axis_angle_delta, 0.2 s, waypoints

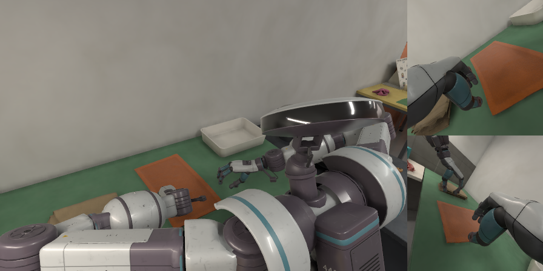R 560 -111 111, 28 41 -87, 49 71 50, 39, tips 21 29 153, 30 88 155, 6 88 155. L 564 186 95, 21 -1 -98, -98 3 -21, 40, tips 22 -28 153, 30 -88 155, 5 -88 155. Base. Camera -187 492 962, 72 -45 -53, -51 -86 3

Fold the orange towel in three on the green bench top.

right position: -0.2 0.6 0.1; rotation: -0.08 0.12 -0.99 8.1; gripper: 4.0; thumb: 0.0 -0.1 0.0; index: 0.0 0.0 0.0; middle: 0.0 -0.1 0.0
left position: -0.2 -0.4 0.0; rotation: 0.19 0.93 0.30 1.7; gripper: 4.1; thumb: 0.0 0.0 0.0; index: 0.0 -0.1 0.0; middle: 0.0 -0.1 0.0
base: 0.0 0.0 0.0
